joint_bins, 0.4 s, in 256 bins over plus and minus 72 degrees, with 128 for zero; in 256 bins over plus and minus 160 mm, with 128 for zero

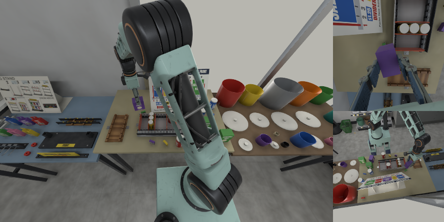R joints -37 33 -9 87 5 59 104, 501 278 980, 1 0 -100, -98 -22 -1, 45. Torso joints 347. Base. Camera -4 130 1477, 62 -4 -78, -7 -100 0

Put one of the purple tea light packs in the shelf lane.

130 105 121 163 127 117 136 73 128 128 128 128
